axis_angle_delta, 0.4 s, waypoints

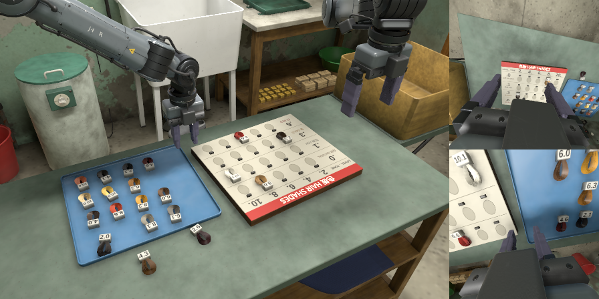R 86 -226 876, 0 0 -100, -4 -100 0, 38. L 389 62 1082, 0 0 -100, 0 -100 0, 94. Base. Camera 821 -481 1461, -70 35 -62, 45 89 1

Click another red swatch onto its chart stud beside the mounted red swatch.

right position: -1.0 -9.7 -2.1; rotation: 0.01 0.01 -1.00 3.3
left position: 0.0 0.0 0.0
base: 0.0 0.0 0.0
